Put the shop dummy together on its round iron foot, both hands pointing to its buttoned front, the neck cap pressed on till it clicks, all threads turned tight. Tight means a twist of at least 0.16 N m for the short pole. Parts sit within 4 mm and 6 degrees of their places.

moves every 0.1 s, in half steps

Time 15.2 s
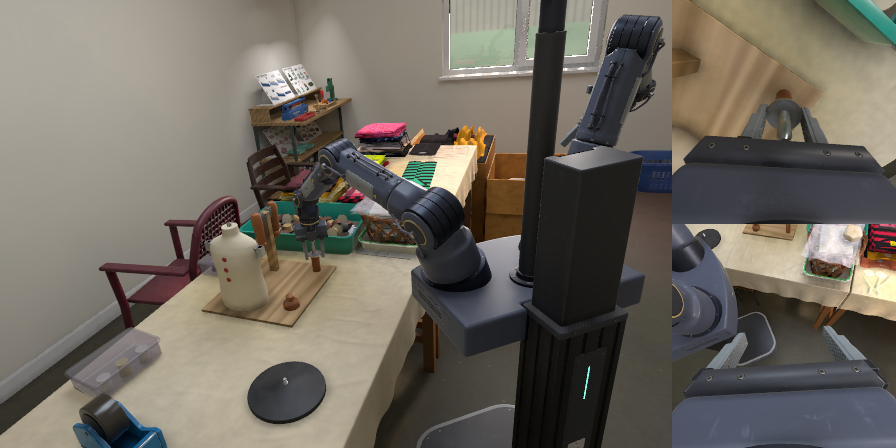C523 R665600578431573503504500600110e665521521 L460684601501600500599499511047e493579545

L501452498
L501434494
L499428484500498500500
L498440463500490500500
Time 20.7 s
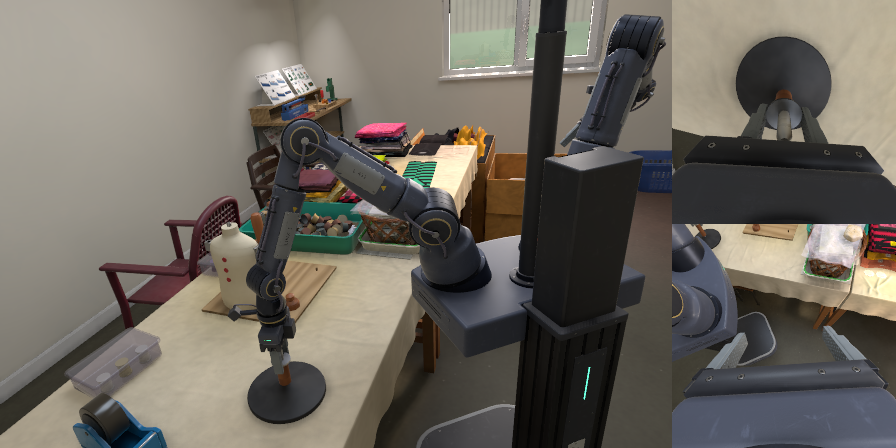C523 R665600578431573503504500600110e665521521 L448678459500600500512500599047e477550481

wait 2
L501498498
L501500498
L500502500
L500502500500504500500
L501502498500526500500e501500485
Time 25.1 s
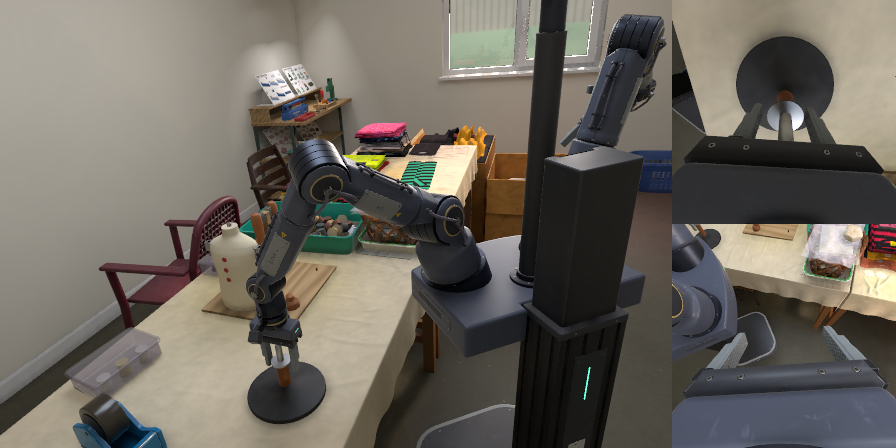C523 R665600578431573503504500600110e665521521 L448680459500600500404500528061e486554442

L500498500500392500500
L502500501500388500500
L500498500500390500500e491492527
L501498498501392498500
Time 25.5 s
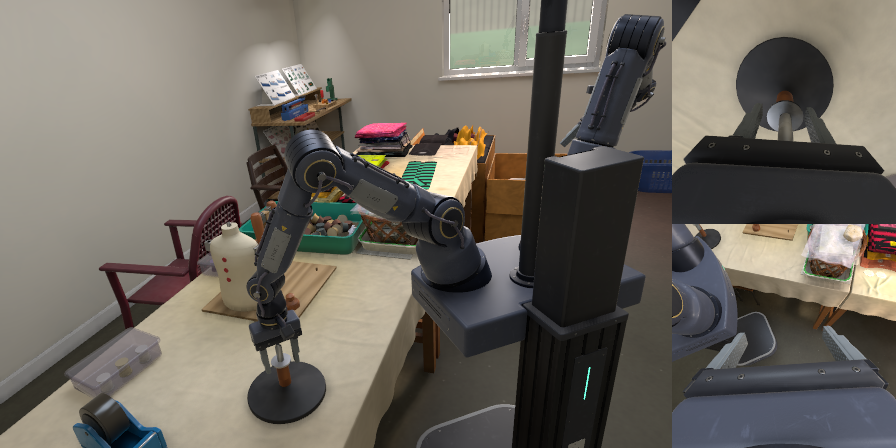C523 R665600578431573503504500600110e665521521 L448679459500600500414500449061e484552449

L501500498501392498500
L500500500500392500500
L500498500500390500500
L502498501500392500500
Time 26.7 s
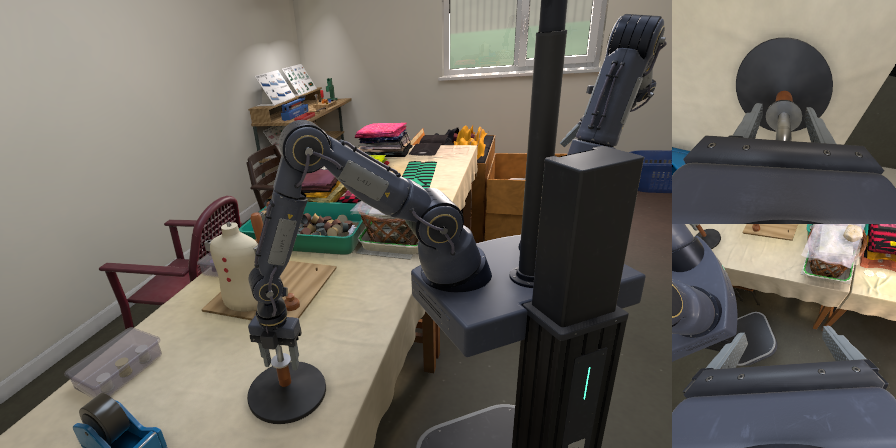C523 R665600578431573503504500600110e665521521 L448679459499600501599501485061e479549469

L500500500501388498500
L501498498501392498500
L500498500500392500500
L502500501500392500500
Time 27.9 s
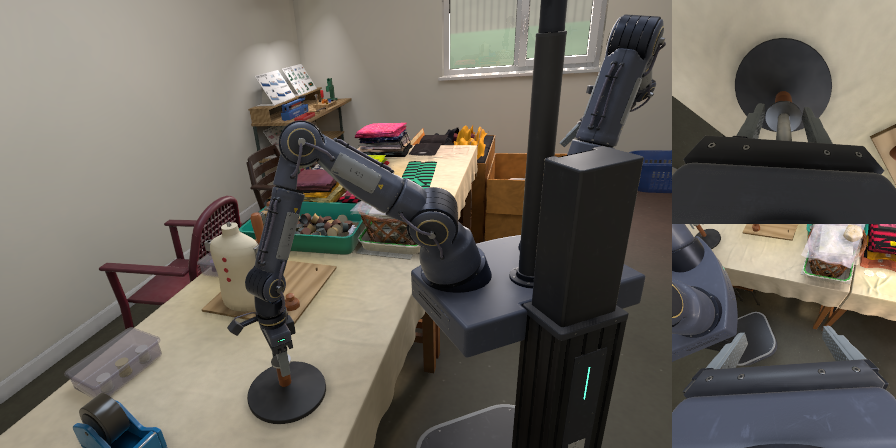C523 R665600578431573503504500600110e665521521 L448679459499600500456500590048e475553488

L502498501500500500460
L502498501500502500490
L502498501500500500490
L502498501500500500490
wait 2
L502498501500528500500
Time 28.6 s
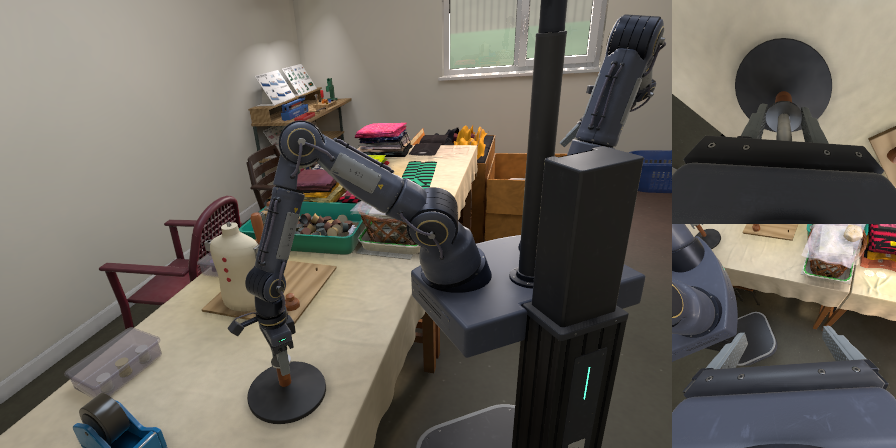C523 R665600578431573503504500600110e665521521 L448679459499600500455500589047e475553489

L502498501500558500500
L502498501498582499500e505490471
L502500501498598499500
L503500499498608499500
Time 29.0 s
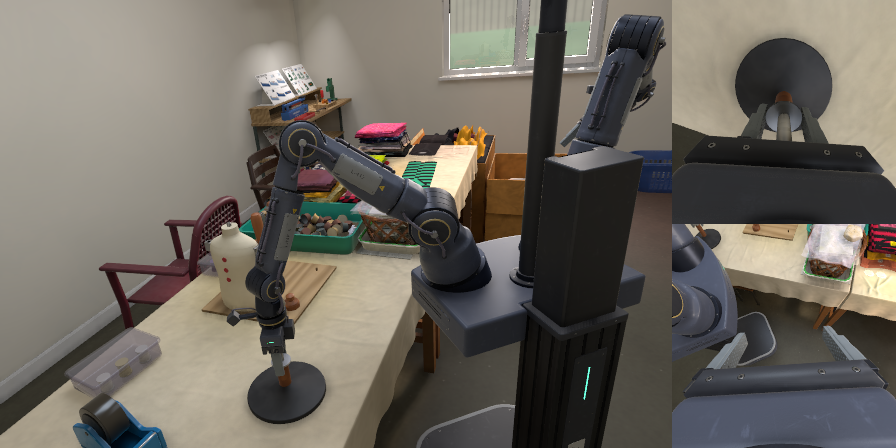C523 R665600578431573503504500600110e665521521 L448679459500600500499500600047e476552483

L503498499500608500500
L501498498499608502500
L501498498499606502500
L501498498499604502500
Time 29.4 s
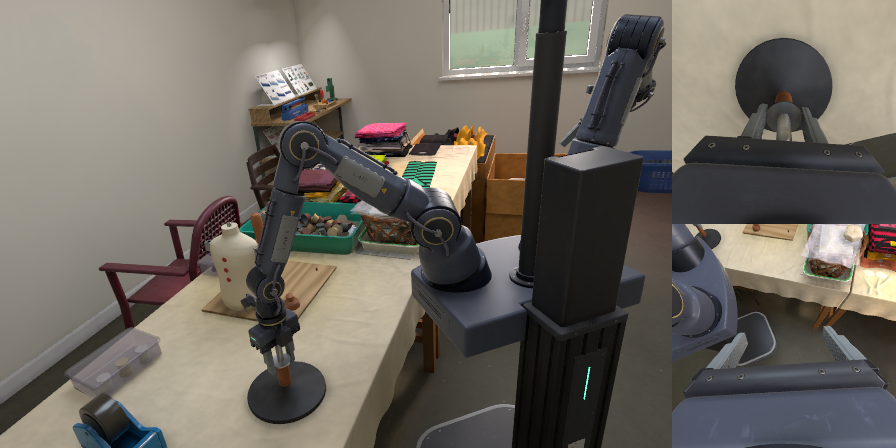C523 R665600578431573503504500600110e665521521 L448680459500600500578500562047e477550476

L501498498499606502500
L501498498499608502500
L501498498499608502500e509496464
L499498497499606502500
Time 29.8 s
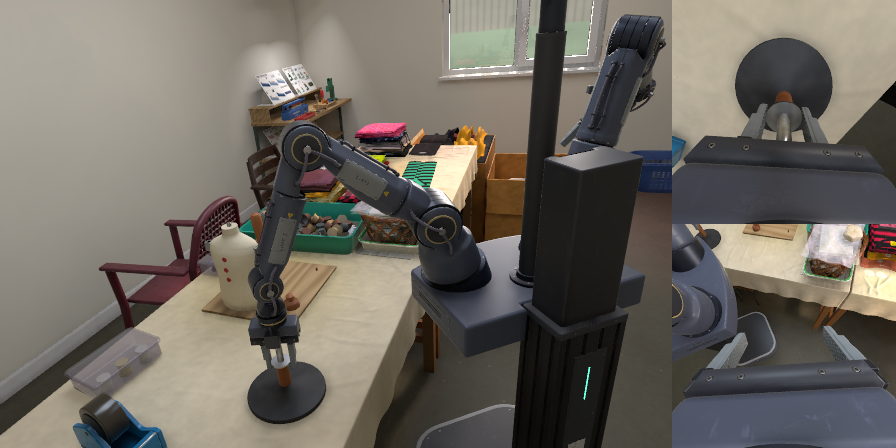C523 R665600578431573503504500600110e665521521 L448680459500600500599500488047e478549470

L499500497499606502500
L499500497499608502500
L498500499501606503500
L498500499501606503500
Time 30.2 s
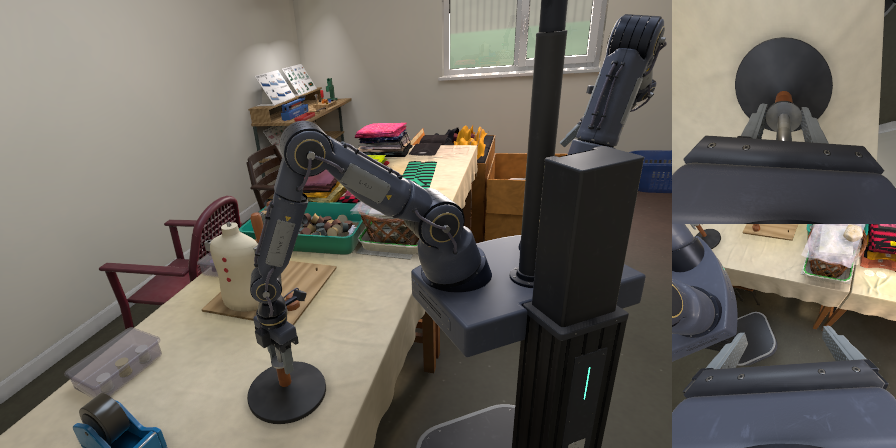C523 R665600578431573503504500600110e665521521 L448680459500600500560500420047e480549464

L498500499502606501500
L498500499500608500500e511504461
L498500499500608500500
L498500499502604501500
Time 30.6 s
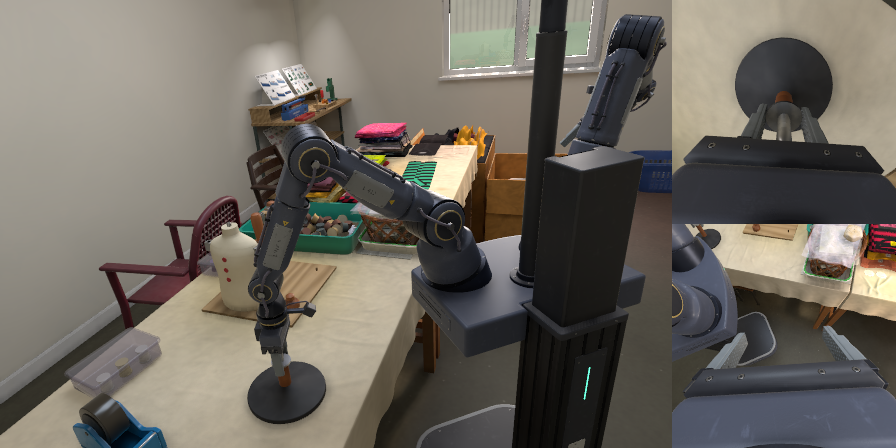C523 R665600578431573503504500600110e665521521 L448680459500600500494500400047e482550456

L498500499500604500500
L497500501500606500500
L497500501500606500500
L499500502500608500500
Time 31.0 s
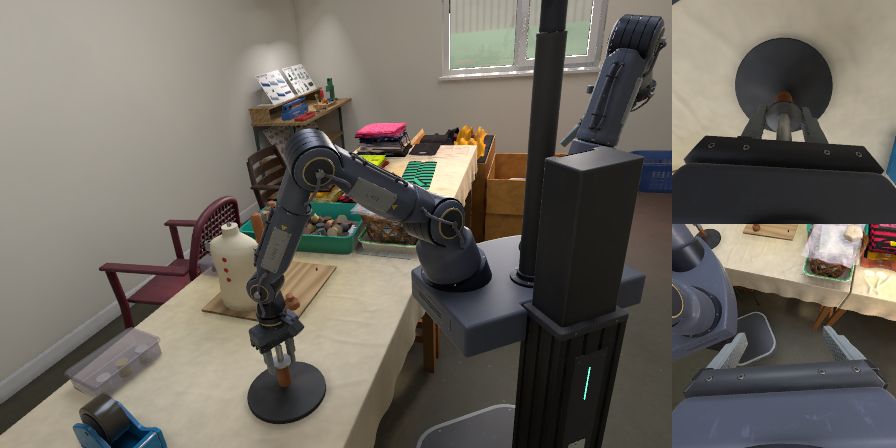C523 R665600578431573503504500600110e665521521 L448680459500600500419500442047e483552450

L499500502502606501500e512512461
L499500502502606501500
L499500502500604500500
L499500502500588500500
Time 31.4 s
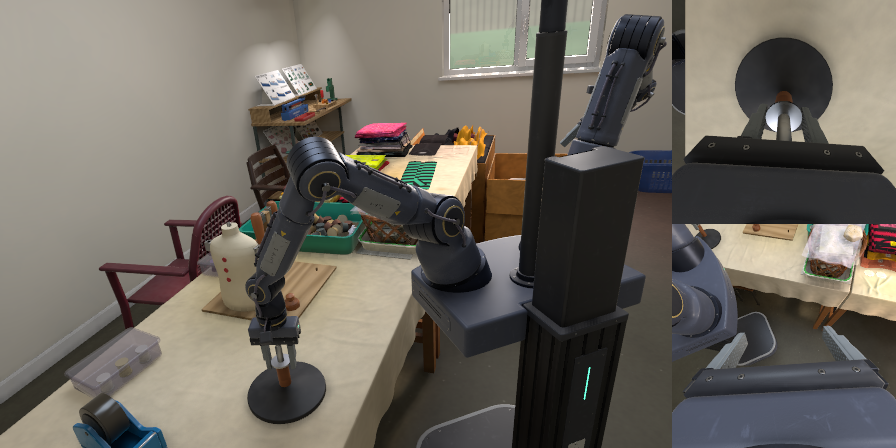C523 R665600578431573503504500600110e665521521 L448680459500600500401500517047e486554443

L500500500500568500514
L500500500500540500500
hold
hold
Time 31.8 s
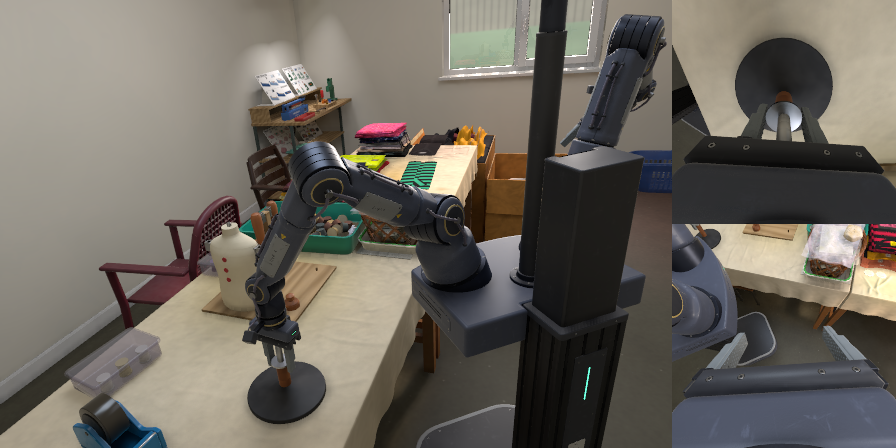C523 R665600578431573503504500600110e665521521 L448680459500600500412500548047e487556440

L502500501500500500500
hold
L502498501500496500500
L500498500500472500500e499498502
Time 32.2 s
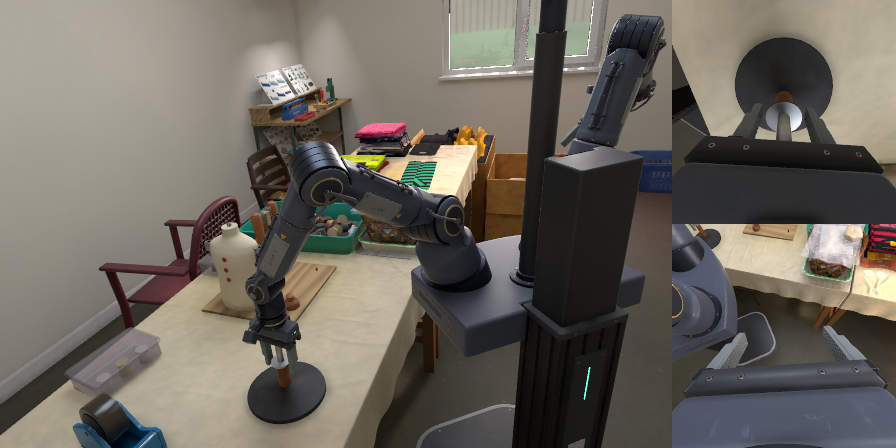C523 R665600578431573503504500600110e665521521 L448680459500600500412500547061e486555440

L500498500500444500500
L502500501500418500500
L502500501500400500500
L500498500502394501500
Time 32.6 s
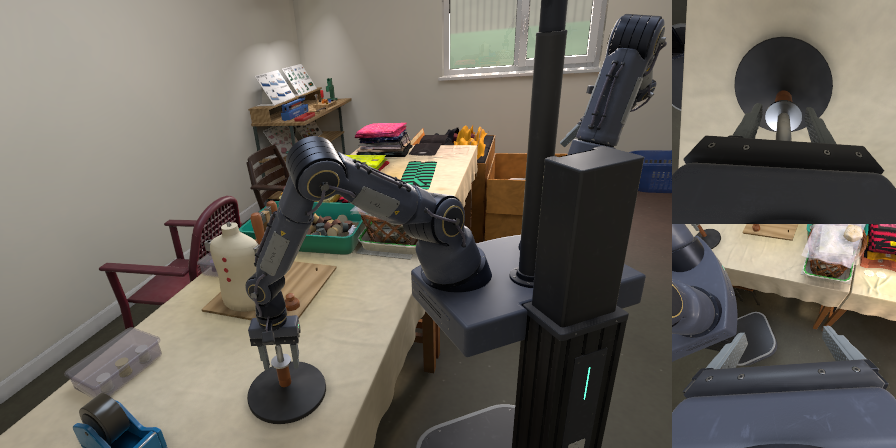C523 R665600578431573503504500600110e665521521 L448680459500600500400500492061e485554445

L501498498502388501500
L501498498500390500500
L502498501500392500500e493492528
L500498500500390500500
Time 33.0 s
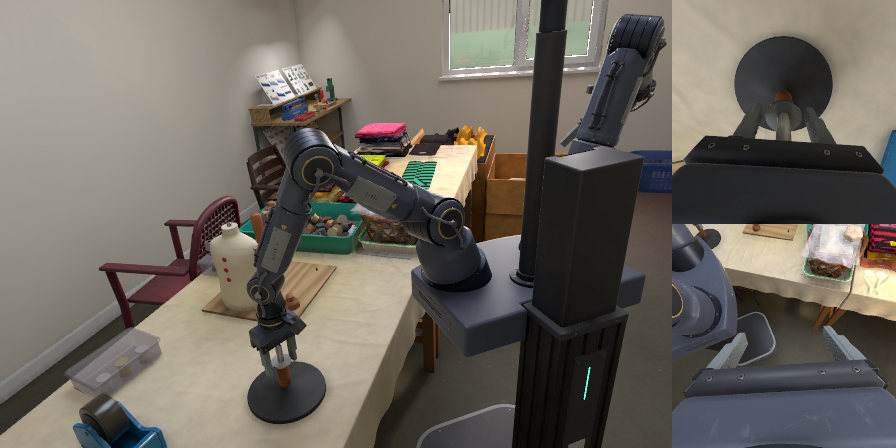C523 R665600578431573503504500600110e665521521 L448680459499600500438500422061e483551452

L500500500500390500500
L500500500502390501500
L502498501503388499500
L501498498501390498500
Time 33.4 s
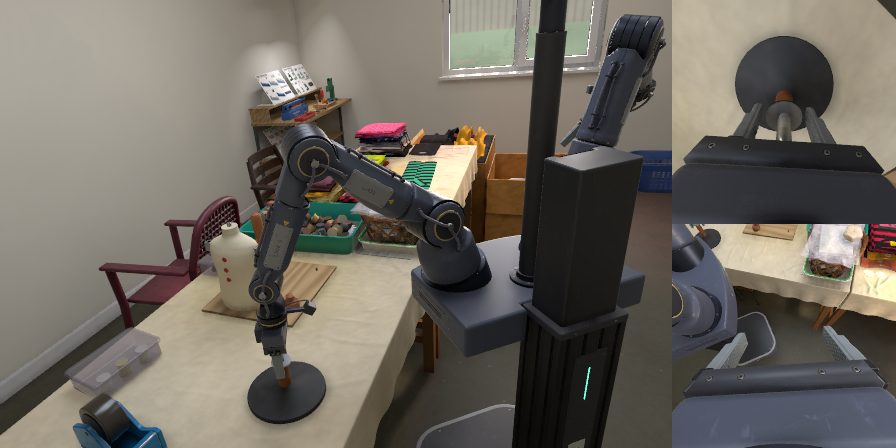C523 R665600578431573503504500600110e665521521 L448680459499600500515501401061e481550458

L500498500500390500500
L500500500500390500500
L503500499500392500500
L503498499500390500500
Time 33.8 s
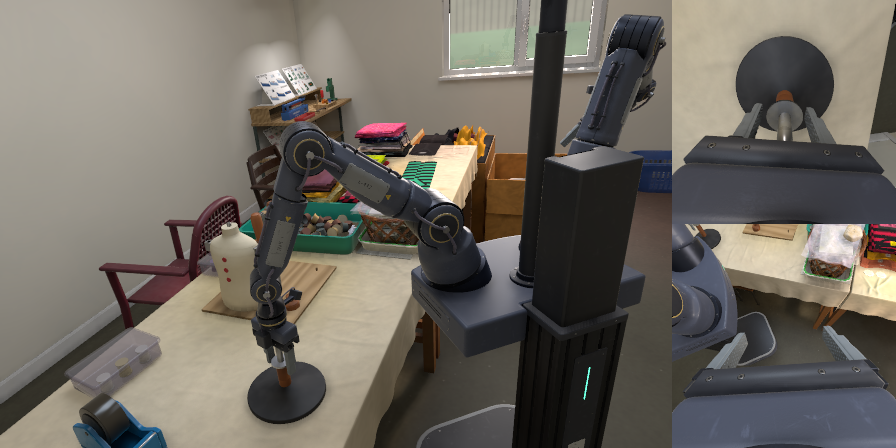C523 R665600578431573503504500600110e665521521 L448680459499600500583500445061e479550466

L502498501502392501500e495500524
L500498500502390501500
L501500498500392500500
L500500500500390500500
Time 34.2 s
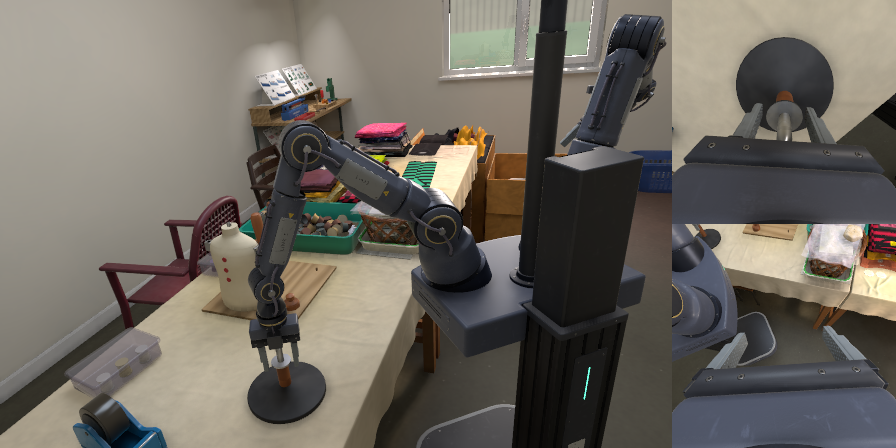C523 R665600578431573503504500600110e665521521 L448680459499600500597501523061e478550473

L500500500500390500500
L503498499500392500500e494504526
L503498499500394500500
L503500499502390501500
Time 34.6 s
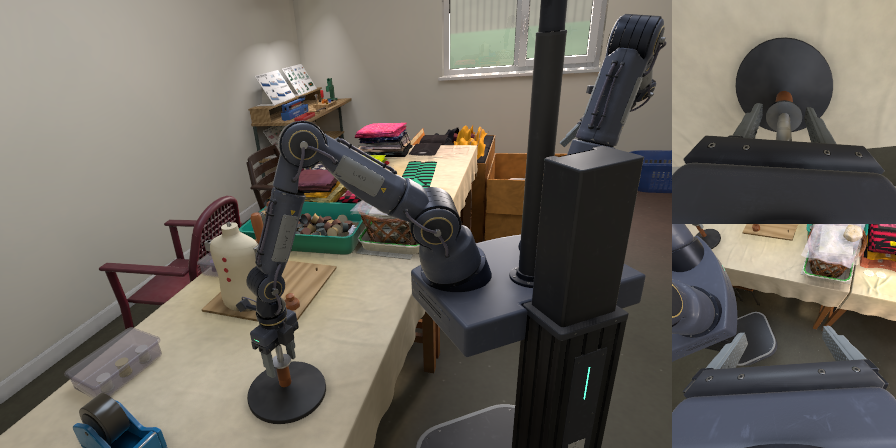C523 R665600578431573503504500600110e665520521 L448680459500600500558501582061e476551479

L500500500502392501500
L500500500500390500500
L500498500500394500460
L502498501500410500460
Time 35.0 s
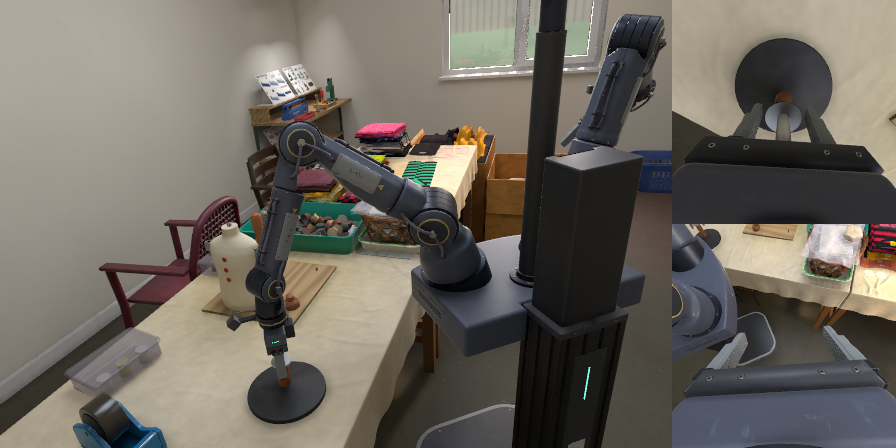C523 R665600578431573503504500600110e665521521 L448680459499600500470500595061e475553487

L503500499501430498460e496514531
L501500498500460500500
hold
L503498499500500500460
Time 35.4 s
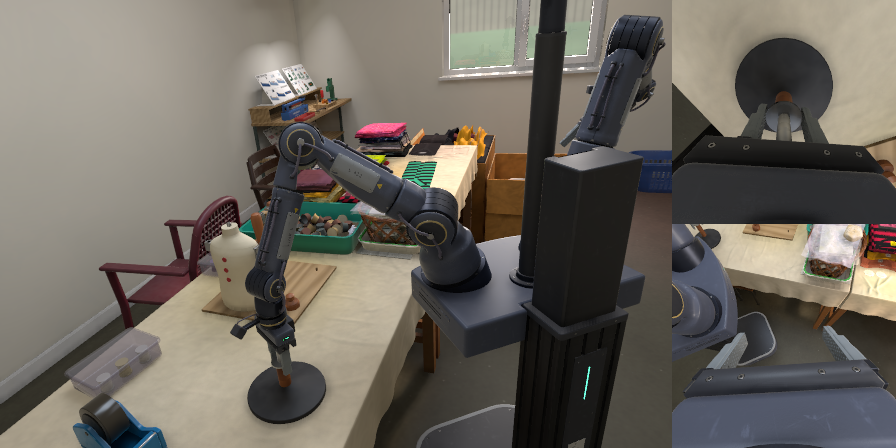C523 R665600578431573503504500600110e665521521 L448680459500600500441500581047e474555491

L502498501502500501490
L502498501502500501490
L502498501500502500490
hold
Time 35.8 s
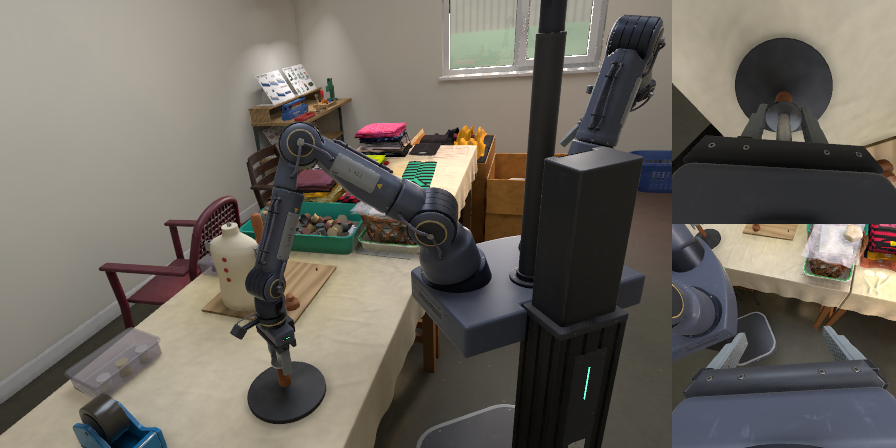C523 R665600578431573503504500600110e665521521 L448680459500600500441500581047e474555491

hold
L502498501500526500500
L502498501500558500500
L502498501500584500500
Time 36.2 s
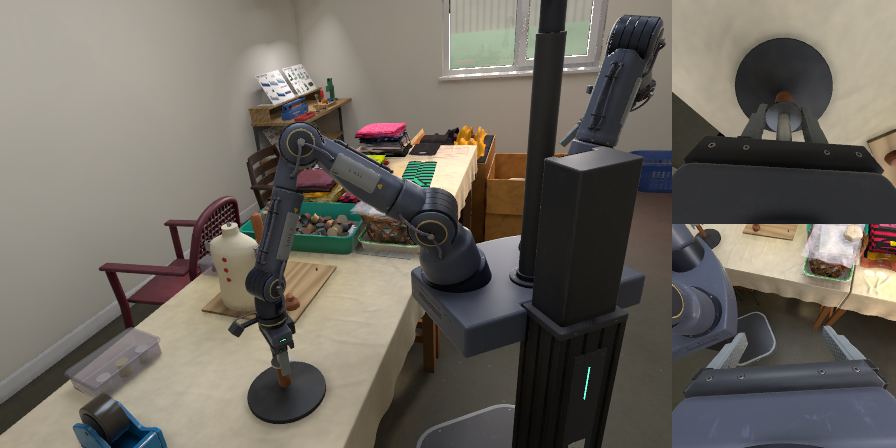C523 R665600578431573503504500600110e665521521 L448680459500600500458500591047e474554489

L502498501500602500500
L502498501500608500500
L502498501500610500500
L503498499500608500500
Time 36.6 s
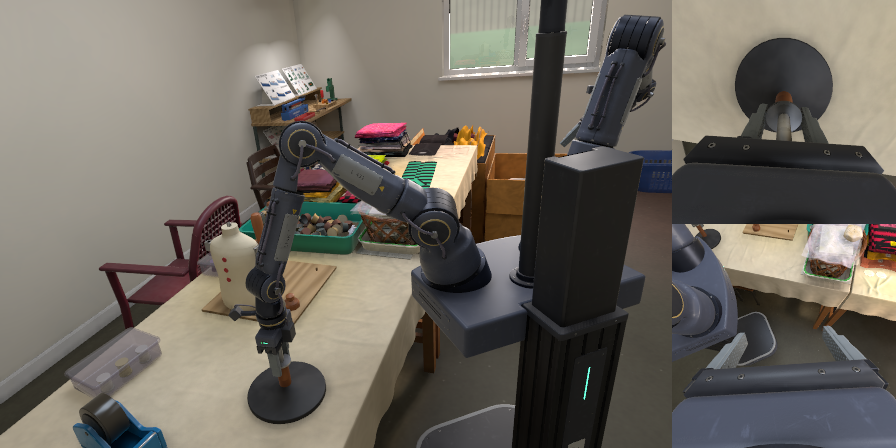C523 R665600578431573503504500600110e665521521 L448680459500600500533500594047e476552483

L501498498500612500500
L501498498500610500500
L501498498500610500500
L501498498500610500500
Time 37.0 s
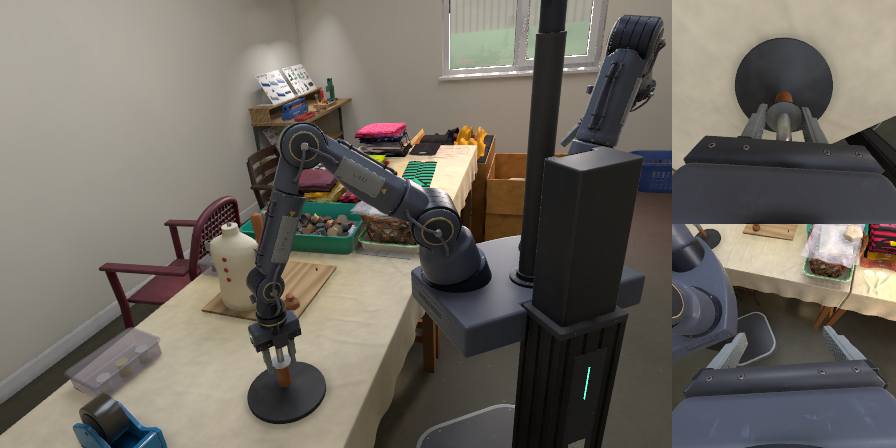C523 R665600578431573503504500600110e665521521 L448680459500600500592500538047e477551476

L501498498500606500500
L501498498500610500500e507496463
L501498498500610500500
L499498497500606500500
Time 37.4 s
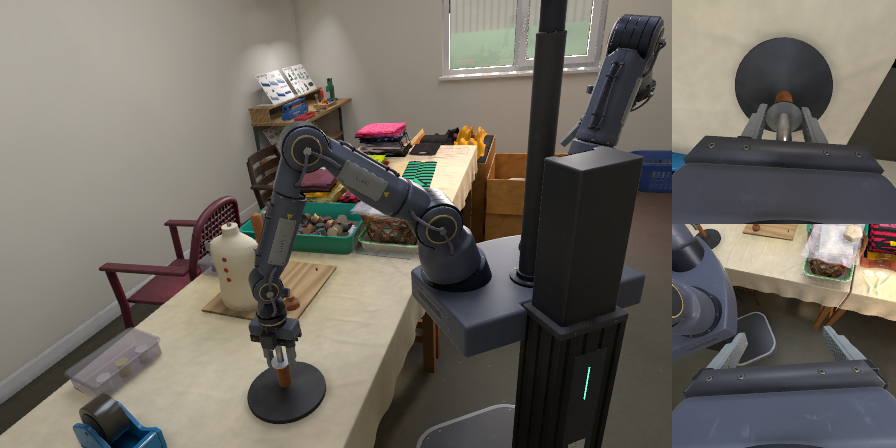C523 R665600578431573503504500600110e665521521 L448680459500600500595500469047e478550469

L499498497500608500500
L498498499500608500500
L498498499500610500500
L498498499500608500500
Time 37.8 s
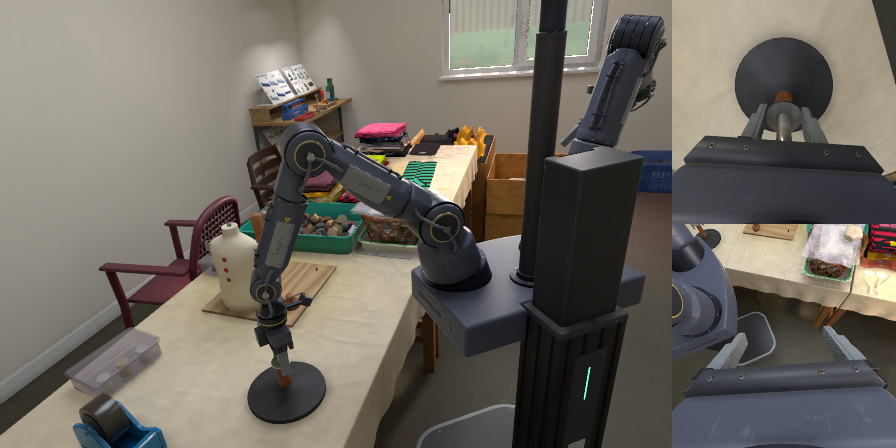C523 R665600578431573503504500600110e665521521 L448680459500600500534500406047e480550463

L498498499500610500500e511504465
L498498499500610500500
L498498499499610502500
L498498499499608502500
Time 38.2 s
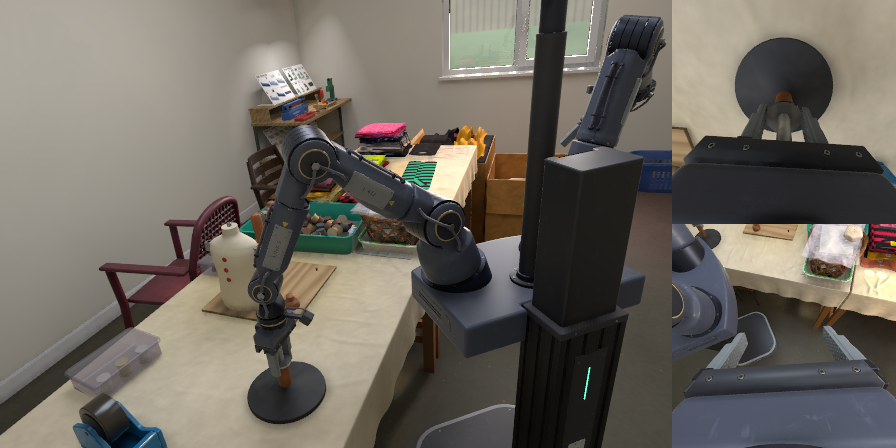C523 R665600578431573503504500600110e665521521 L448680459500600500453500412047e482551456

L498498499500606500500
L500498500500606500500
L500498500500610500500e510510462
L499498502500608500500
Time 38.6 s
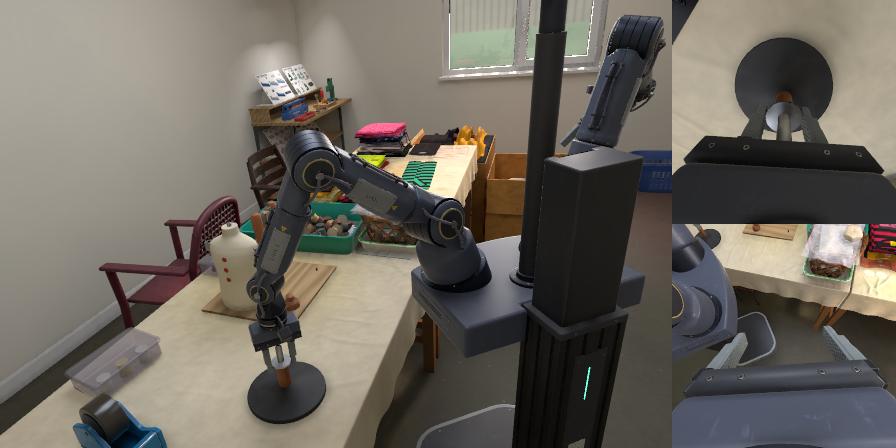C523 R665600578431573503504500600110e665521521 L448680459500600500404500472047e484552449

L499498502500606500500
L499498502500590500500
L500498500500572500514
L500498500500540500500
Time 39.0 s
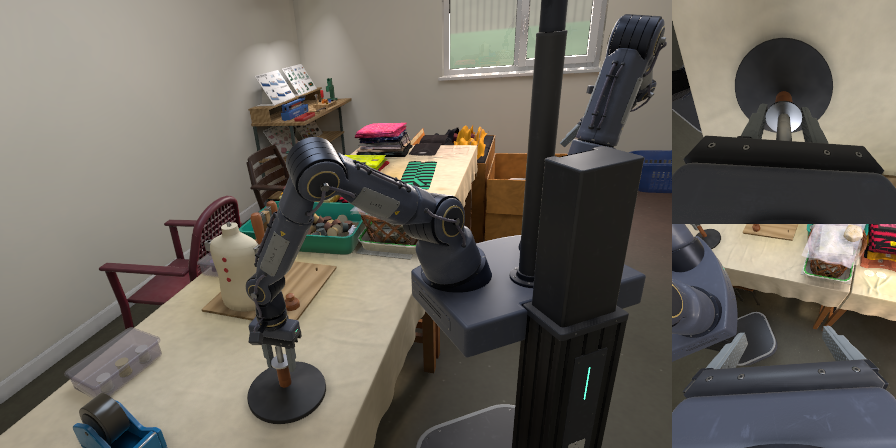C523 R665600578431573503504500600110e665521521 L448680459500600500408500538047e485554443

hold
L502500501
L502500501500494500500
L502500501502472501500
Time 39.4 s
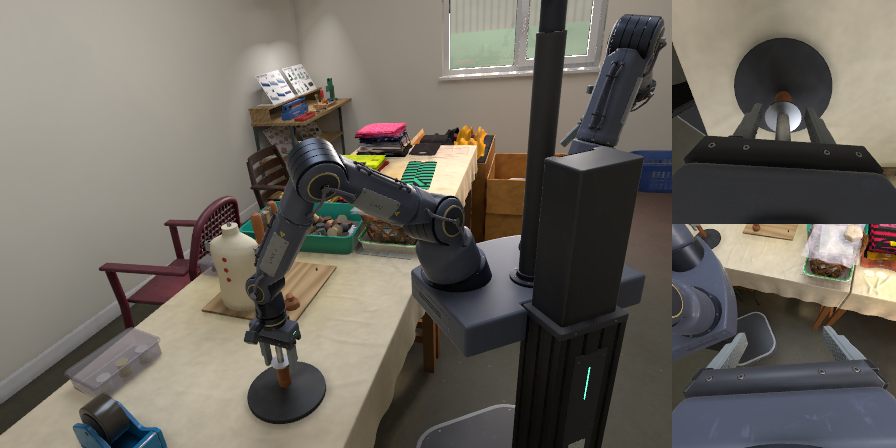C523 R665600578431573503504500600110e665521521 L448680459500600500410500544061e485555443

L503500499502444501500
L503498499500418500500e495492520
L502498501500400500500
L502498501500392500500
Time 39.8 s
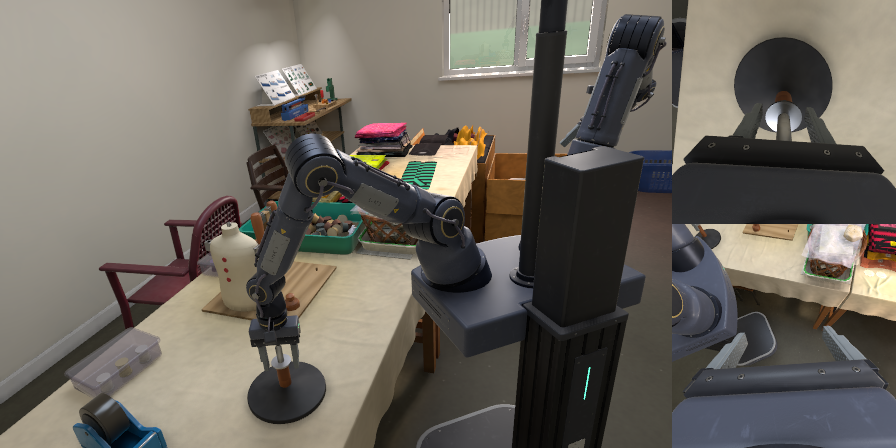C523 R665600578431573503504500600110e665521521 L448680459499600500401499488061e484553447

L500498500500390500500
L500500500500390500500
L500500500500388500500
L500498500500392500500
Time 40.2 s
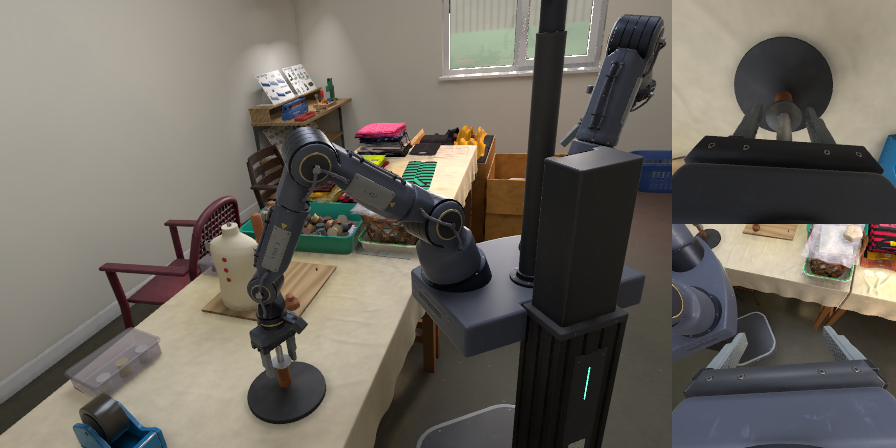C523 R665600578431573503504500600110e665521521 L448680459499600500434499425061e482551455

L501498498500390500500
L503500499502390501500
L502500501502390501500
L500498500500392500500e494498526
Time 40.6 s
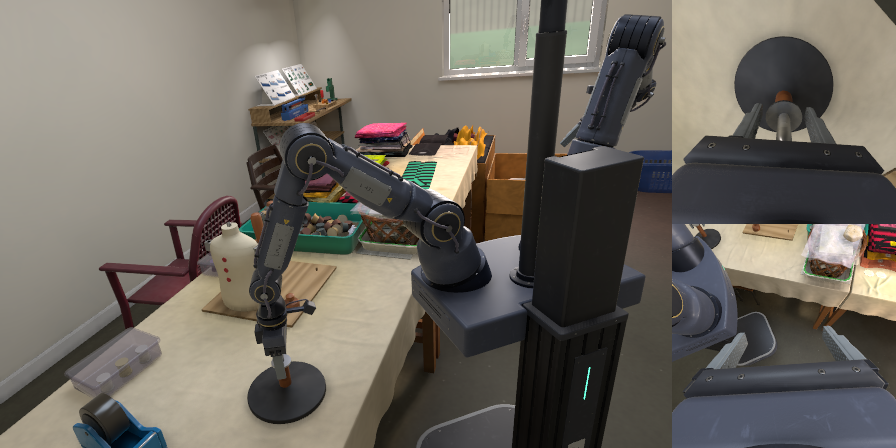C523 R665600578431573503504500600110e665521521 L448680459500600500519500402061e480550462

L500498500500390500500
L503498499500392500500
L503498499500392500500
L501498498500390500500
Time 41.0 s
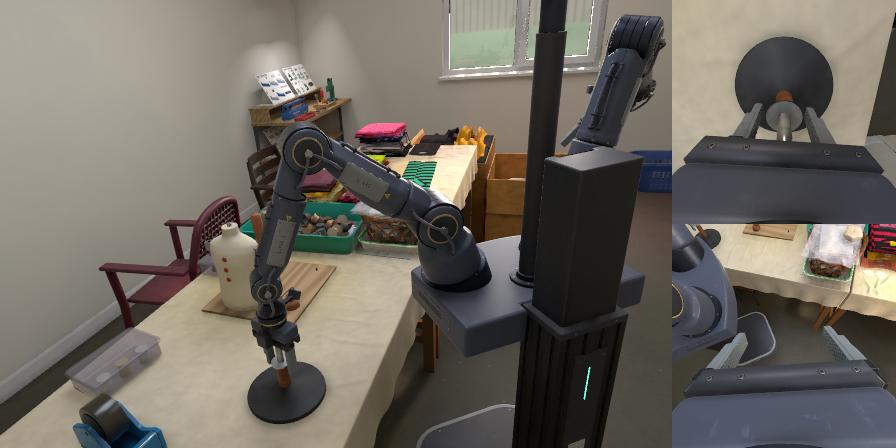C523 R665600578431573503504500600110e665521521 L448680459500600500586500449061e478550468

L500500500500392500500
L500500500500390500500
L502500501500390500500
L503500499500392500500e495504524
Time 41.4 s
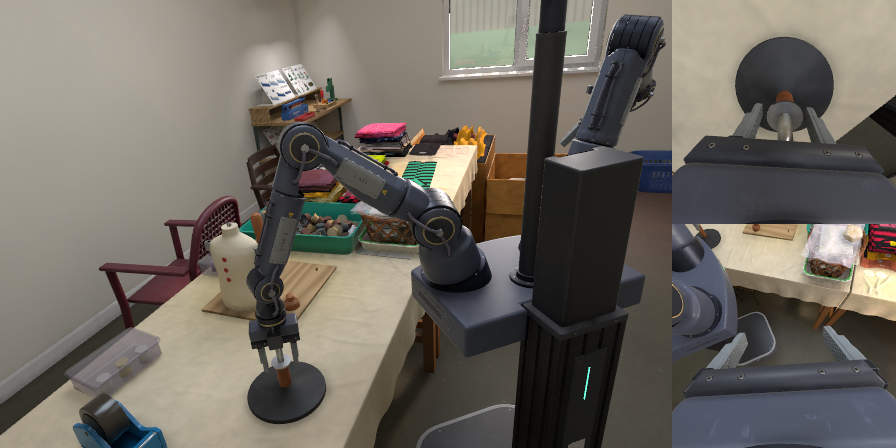C523 R665600578431573503504500600110e665521521 L448680459500600500599500517061e477551476

L503500499500390500500
L501498498499392502500
L500498500499392502500
L502500501500392500500
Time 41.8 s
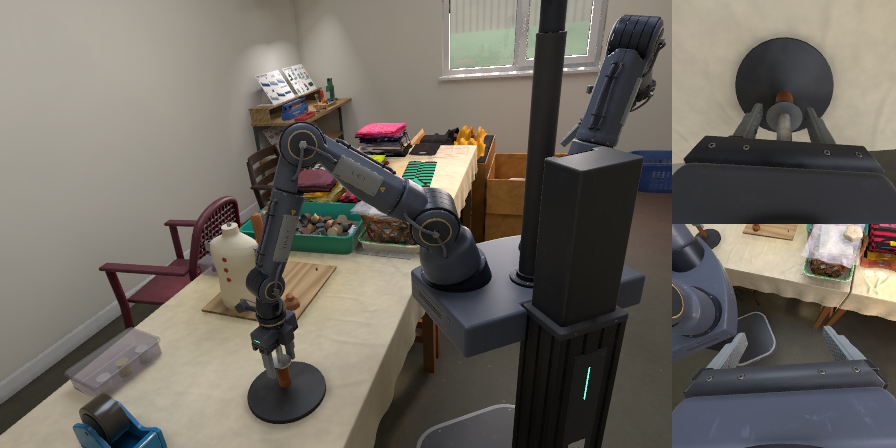C523 R665600578431573503504500600110e665521521 L448680459500600500545500589061e475552482

L502500501502392501500
L500498500502390501500
L501498498500392500460
L501500498500406500460e496510527
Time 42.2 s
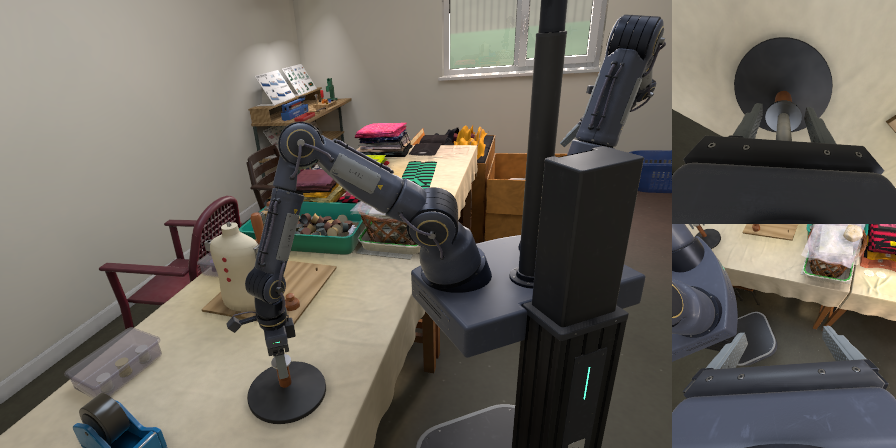C523 R665600578431573503504500600110e665521521 L448680459500600500466500594061e474555490

L501500498500430500460
L501500498500462500500
L500498500500488500460
L500498500500498500490
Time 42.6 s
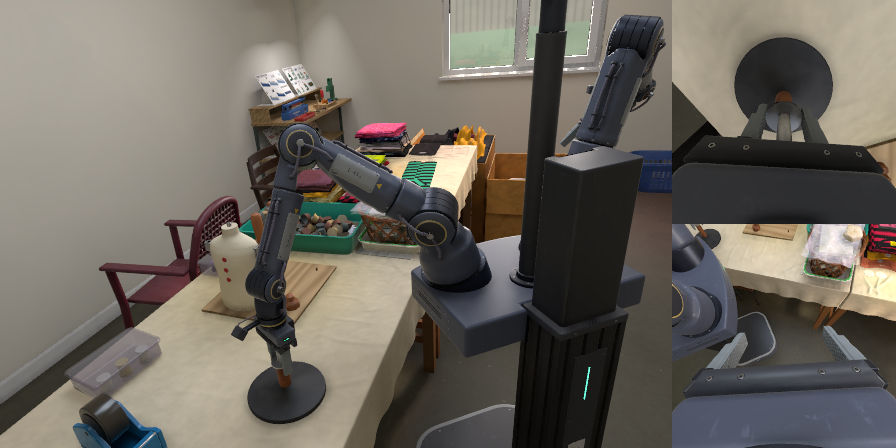C523 R665600578431573503504500600110e665521521 L448680459500600500438500578047e474556492

L500498500500500500490
L500498500500500500490
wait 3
L500498500500528500500
L500498500500558500500
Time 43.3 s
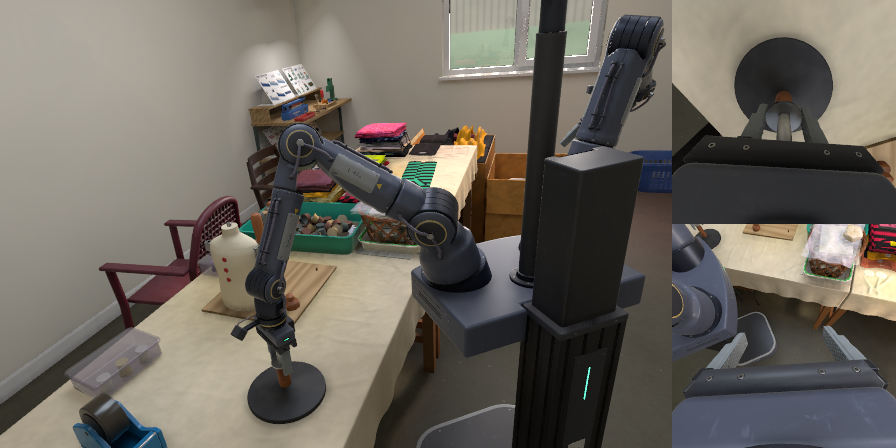C523 R665600578431573503504500600110e665521521 L448680459500600500443500582047e474555492

L502498501500584500500
L502498501500600500500
L500498500499610502500
L500498500499608502500
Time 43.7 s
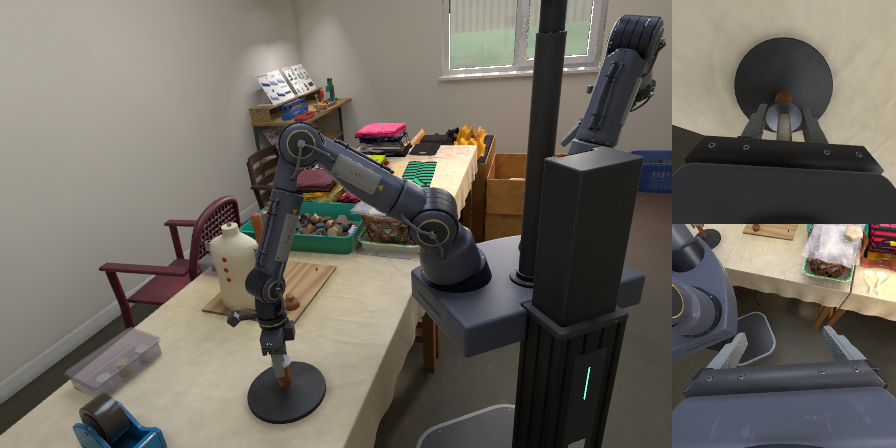C523 R665600578431573503504500600110e665521521 L448680459500600500511500599047e475553486

L500498500499608502500
L500498500500610500500
L501498498499608502500
L501498498499608502500
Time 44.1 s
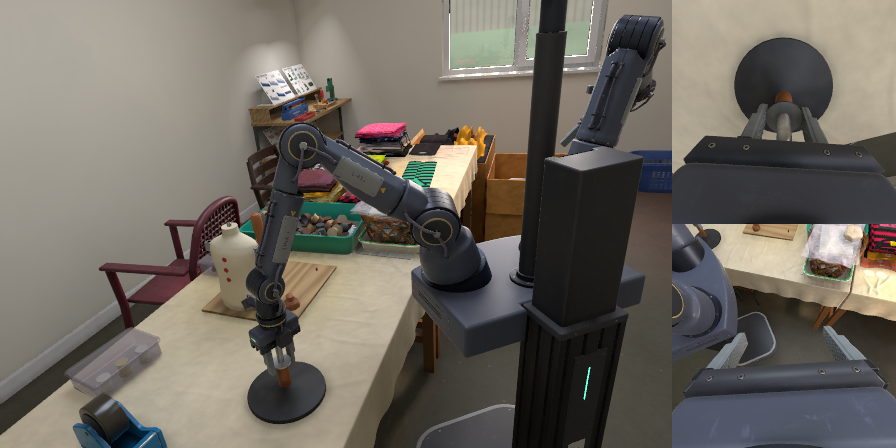C523 R665600578431573503504500600110e665521521 L448680459500600501579500561047e476551479

L501498498499610502500
L501498498499606502500
L500498500501610503500
L500498500501610503500
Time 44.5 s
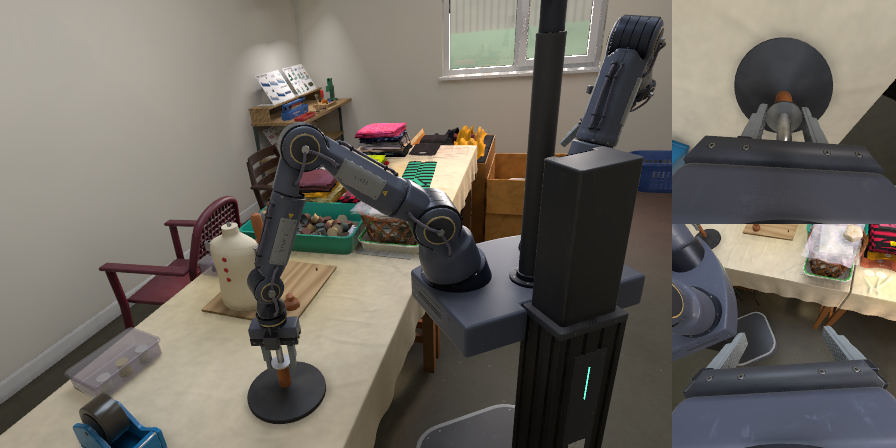C523 R665600578431573503504500600110e665521521 L448680459500600500600500493047e477550472

L500498500501608503500
L498498499501610503500e509498460
L498498499502610501500
L498498499502608501500
